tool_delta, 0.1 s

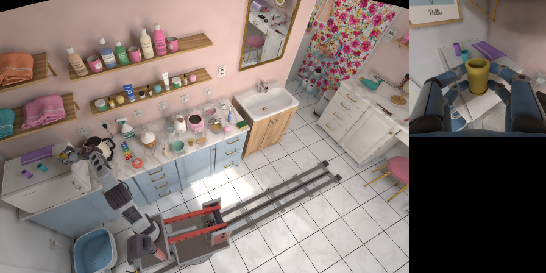R -919 1180 718, -93 35 8, 9 1 100, 33, tips 19 -24 146, 18 25 146, -18 24 146, -18 -25 146. Base. Camera 1765, 0 80 60, 100 1 0

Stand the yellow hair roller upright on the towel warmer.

R498495552497513500485t500510497i500485496m500483495r500515496 B500500500
